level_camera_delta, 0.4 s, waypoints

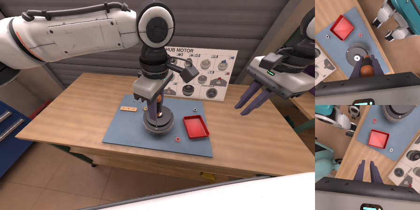R 311 300 241, -1 100 0, -22 0 98, 20. L -6 305 227, 0 100 1, -49 0 -87, 29. Base. Head -8 49. Camera 510, 0 75 66, 100 0 0

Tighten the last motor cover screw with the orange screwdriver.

R500500500 L502501500500609500471 B500500500
